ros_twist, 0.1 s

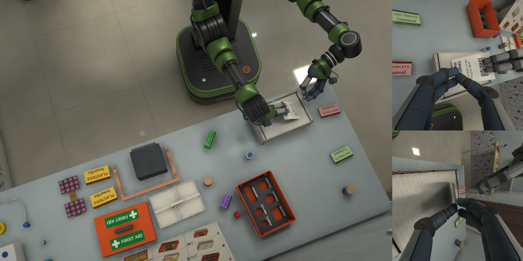R 643 26 953, -11 82 -56, -8 56 83, 0, tips 0 -7 145, 12 6 146, -12 6 146. L 613 130 967, 51 -40 -76, -15 -91 38, 0, tips 0 4 145, 12 -6 146, -12 -6 146. Base. Camera 978 -407 2238, -26 7 -96, 26 97 0

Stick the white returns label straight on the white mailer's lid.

right_twist: {linear: {x: 0.017, y: -0.053, z: -0.094}, angular: {x: -0.10, y: 0.00, z: 0.03}}
right_gripper: {position: 0.000}
right_thumb: {thumb_x: 0.000, thumb_y: 0.000, thumb_z: 0.000}
right_index: {index_x: 0.000, index_y: 0.000, index_z: 0.000}
right_middle: {middle_x: 0.000, middle_y: 0.000, middle_z: 0.000}
left_twist: {linear: {x: 0.069, y: -0.081, z: -0.108}, angular: {x: 0.00, y: 0.00, z: 0.00}}
left_gripper: {position: 0.000}
left_thumb: {thumb_x: 0.000, thumb_y: 0.000, thumb_z: 0.000}
left_index: {index_x: 0.000, index_y: 0.000, index_z: 0.000}
left_middle: {middle_x: 0.000, middle_y: 0.000, middle_z: 0.000}
cmd_vel: {linear: {x: 0.000, y: 0.000}, angular: {z: 0.00}}
